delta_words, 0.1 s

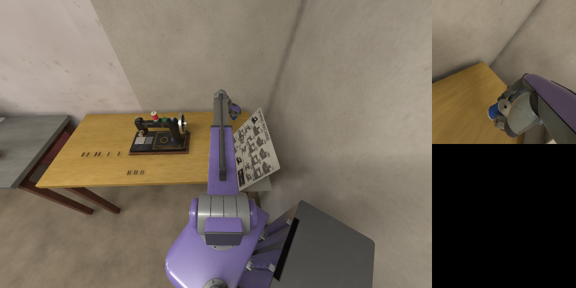R 134 790 883, 0 100 0, 98 0 21, 22, tips 15 29 122, 24 66 123, 6 66 123, -8 29 64, -17 31 57. Base. Head -55 52. Camera 1670, 0 79 61, 100 0 0

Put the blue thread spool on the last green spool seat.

R left 33 up 37 near 13 tipnear 1 ccw 7 close 15t501512497i499494499m500496499r500500499l501499501 B500500500
